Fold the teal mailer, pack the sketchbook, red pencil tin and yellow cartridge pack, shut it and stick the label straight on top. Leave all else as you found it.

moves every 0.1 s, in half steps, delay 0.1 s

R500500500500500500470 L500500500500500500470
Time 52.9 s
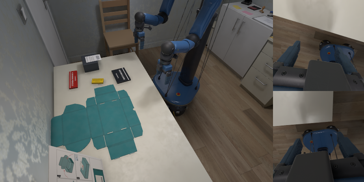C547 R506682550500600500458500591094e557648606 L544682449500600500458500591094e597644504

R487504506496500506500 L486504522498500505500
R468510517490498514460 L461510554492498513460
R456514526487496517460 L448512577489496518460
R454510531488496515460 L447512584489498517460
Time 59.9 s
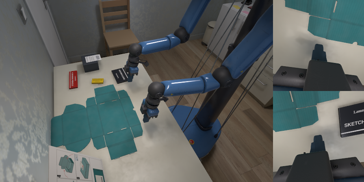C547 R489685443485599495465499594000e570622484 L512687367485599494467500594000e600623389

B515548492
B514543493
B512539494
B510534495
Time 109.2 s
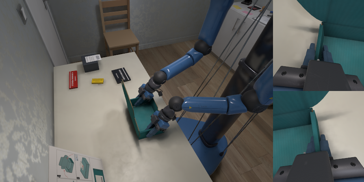C547 R499699409442580484470498595013e597628459 L514696355444578473471512595021e623628357

L499528492497498497496
L502534493497498497509
L500536494
L500536494
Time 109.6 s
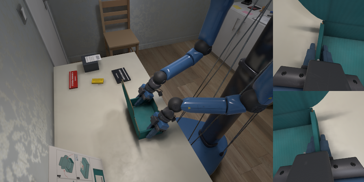C547 R499699409442580484470498595013e597628459 L514698354444578472471513595020e621628357

R496504499500500500500 L496500499500500500500
hold
L492500496
hold
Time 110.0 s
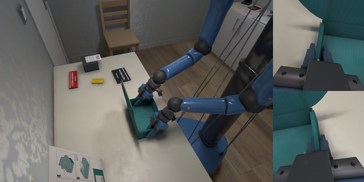C547 R498699409443580483470499595013e597629459 L514698355445579473471512595021e621628357

hold
R500504500503500501515 L502504495496498501500
R500504500 L506506492494496502500
L506512492
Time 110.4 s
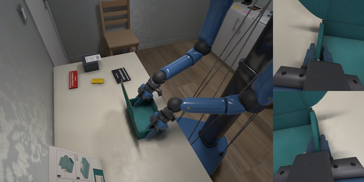C547 R498699409443580483470499595013e597628459 L514698354444578472471513595021e621628357

L506520494
L506530494
L506536494498500501507
L505536496500500500500
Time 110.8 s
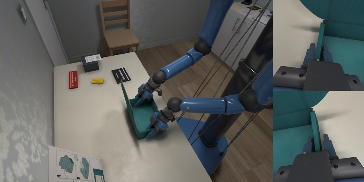C547 R499699409443580483470499595028e597628459 L514699354444578471470514594022e621628357

L505534496501498502500
L504532494499498504500
hold
hold
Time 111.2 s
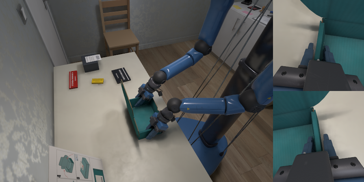C547 R499699409443580483470498595028e597628459 L514699355446580474471511595028e620628357

hold
L503530490
hold
hold
R491502505504500505497 L503518490497496510497
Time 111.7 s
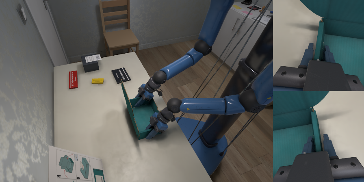C547 R499699409443580483470498595028e597628459 L514700355446580475472511595028e620628357

R486498507507500508500 L502506489501496510500
R487498505506502506500 L503500490501498510500
R493500505503500503497 L502496493503500508497
R497500503501500502497 L502496495502500506500
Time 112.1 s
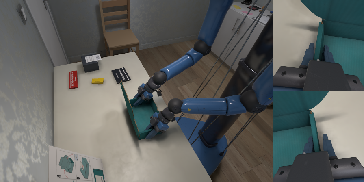C547 R497698410440579486470494595024e597629459 L514698355443579477470507595023e623629357

L502498495499500504497
R499500504501500502497
L501502497501500502497
R499502503500500500497 L501502497500500500500
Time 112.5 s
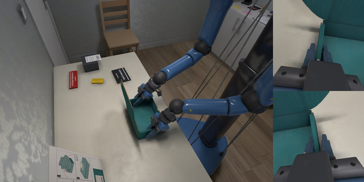C547 R497698410439578486470494595020e597628459 L514698354442578477470506595017e624628356

L501502496498500501497
R499502503500500500497
L502502495500500500497
R499502504502500499497
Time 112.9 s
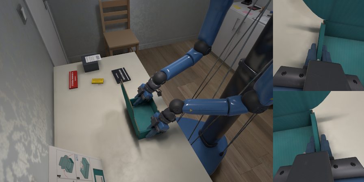C547 R497698409439578486470494595015e597628459 L514698355441578478470505595015e624628356

L502502495497500499497
hold
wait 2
R498508505
R498514505
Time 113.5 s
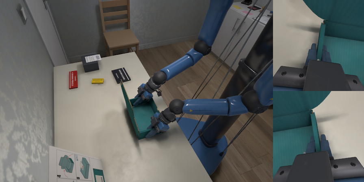C547 R497698409440579486470494595015e597628459 L514698355442578478470505595014e624628356

R498520507
R498526507
R498532507
R499536509503502501500
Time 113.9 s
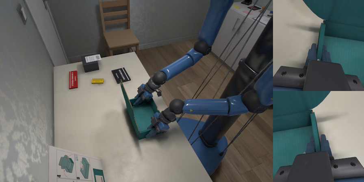C547 R497698409440578485470495595015e596628458 L514698355442578478470505595014e623628356

hold
R497532510
hold
hold
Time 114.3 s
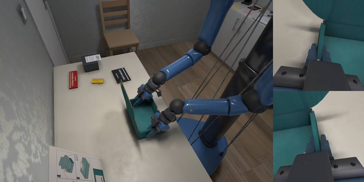C547 R497699409441579485469495595015e596628458 L514698355442578478470505595014e623628356

hold
hold
hold
hold
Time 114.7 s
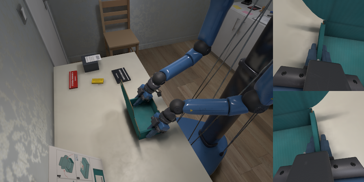C547 R497699409441579485470495595015e596628458 L514698355442578478470505595014e623628356

hold
hold
hold
hold
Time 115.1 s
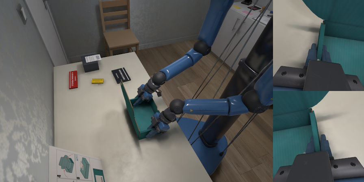C547 R497699409441579485470495595015e596628458 L514698355442578478470505595014e623628356

hold
hold
hold
hold
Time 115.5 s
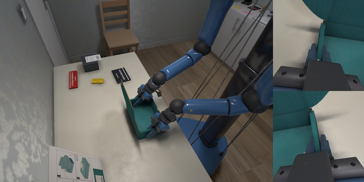C547 R497699409441579485470495595015e596628458 L514698355442578478470505595014e623628356

hold
hold
hold
hold
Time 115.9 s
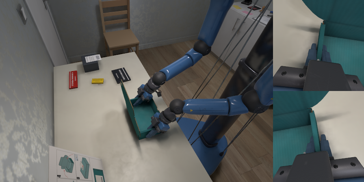C547 R497700409441579485470495595015e596628458 L514698355442578478470505595014e623628356

hold
R496530508
R496532508502502506509
hold
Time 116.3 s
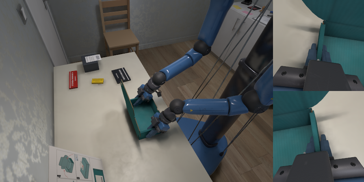C547 R497700409441580486470495595015e596628458 L514698355442578478470505595014e623628356

hold
hold
R496532508
R496530508500502506500
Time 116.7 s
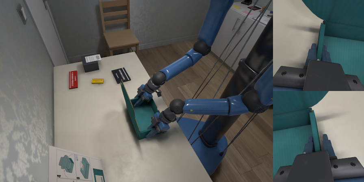C547 R497700409442580486470494595024e595628458 L514698355442578478470505595014e623628356

hold
hold
hold
hold
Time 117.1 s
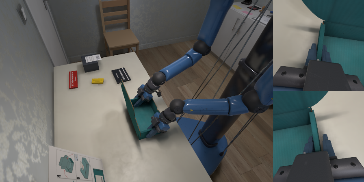C547 R497700409442580486470494595024e595628457 L514698355442578478470505595014e623628356

hold
hold
hold
hold
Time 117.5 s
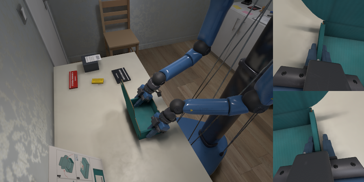C547 R497700409442580486470494595024e595628457 L514698355442578478470505595014e623628356

R496518506498502507497 L498504494
R498508505 L498506494
R497500503 L498510494
R499496503 L498514494
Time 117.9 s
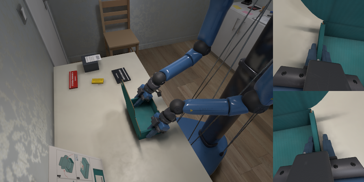C547 R497699409441580486470494595024e596628458 L514698355442578478470505595014e624628356

L500522494
R498502501501500502497 L500530494
L500536494
R496504499500500500506 L502540493497500499510
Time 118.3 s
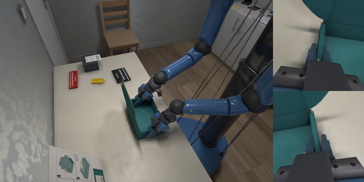C547 R498698410439578486471494595018e597628458 L514699355441578478470504595015e623628356

L501538491496500499509
L501538491
L499536492
hold
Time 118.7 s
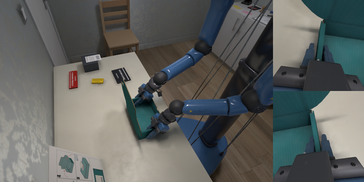C547 R498698409439578486471494595021e597628458 L514700355443579479471504596025e622628356

L499532490495498504500
hold
hold
hold
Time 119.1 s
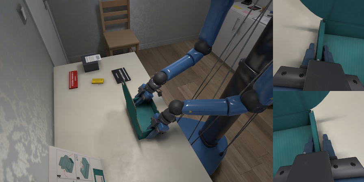C547 R498698410439578486471494595024e597628458 L514700355444580480472504596024e622628356

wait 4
R490506497
hold
hold
R493472498 L497490491
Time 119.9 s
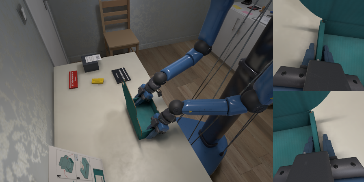C547 R497699410439578486471494595024e596628458 L514700355444580480472504596024e622628356

R493440498 L497446491
R496424499 L493410492
R499426504500500500487 L501404502498498505487
R493446530500500494500 L502424531502496499500
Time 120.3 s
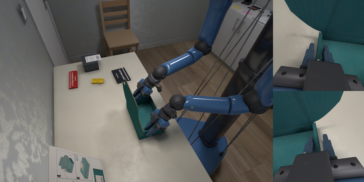C547 R496686410440579486471494595024e599629460 L513687354443579478471505595024e625629356

R484474556497500486476 L498446562506494492476
R475498568500500483500 L491462577509496489500
R472516573504498482500 L488468582508496487500
R472522573508496480500 L492468581509496484500
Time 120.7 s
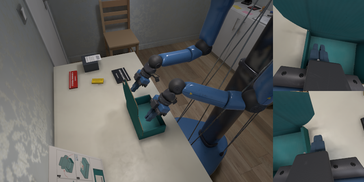C547 R492682424450585486469497595000e597628459 L513674370449584480467503594000e619628358

R479522567512496481500 L497468575509496484500
R488512540509498489500 L499480547507498489500
R498502513 L501494516502500495500
hold
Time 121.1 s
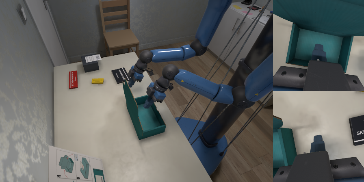C547 R489685433458590490467496594000e591628458 L512670380456588483465501594000e612627361

hold
hold
hold
R501502502 L500500500
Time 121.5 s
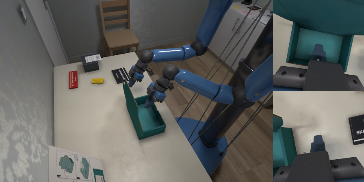C547 R489684433458590490467495594000e591628458 L512670380456588483466501594000e612627362

R504500501 L502500499
R504498501
hold
hold
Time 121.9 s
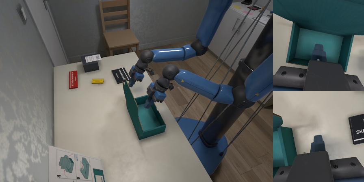C547 R489684433458590490467495594000e592628458 L513670380456588483466501594000e612627361

hold
L500500500 B500499500
B501493500
B501483500
B502472501
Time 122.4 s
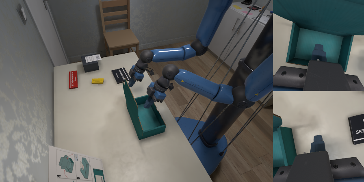C547 R489684434458590490467495594000e591628460 L512670381456588483466501594000e612627362

B502463501
B503455500
B503450500
B504447501
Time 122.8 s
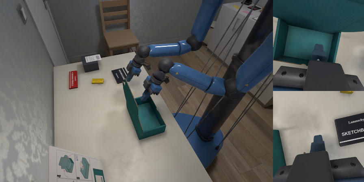C547 R484684449458590490467495594000e587628474 L508670396456588483466501594000e607627377

B503446501
B503447500
B503450500
B503455500
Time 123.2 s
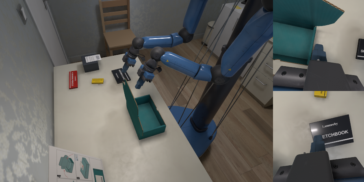C547 R477685472458590490467495594000e579628497 L500670418457588483465501594000e600627400

B502462500
B502471500
B501482501
B501493501
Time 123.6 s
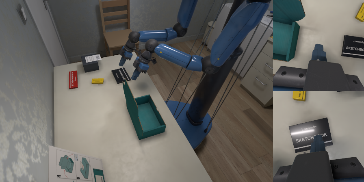C547 R471685489458590489467496594000e574628513 L495670436457588482465502594000e595627416

hold
hold
hold
hold
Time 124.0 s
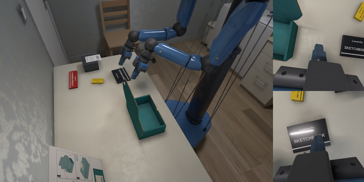C547 R471684489458590490467495594000e573628515 L495670436457588483465501594000e594627418

hold
R487510517500498494500 L480530528501498491500
R476520529502496487500 L462560549502498482500
R469526534501496485500 L455568558506496481500
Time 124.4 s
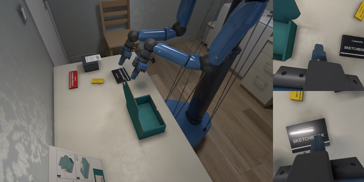C547 R470685491460591489466496594000e571628515 L493672439459590483465502594000e591626419

R468526536501498485500 L455570560509496482500
R471524538501498485500 L456568562509498484500
R474522534501496485500 L462560560511498488500
R484512522 L477534538
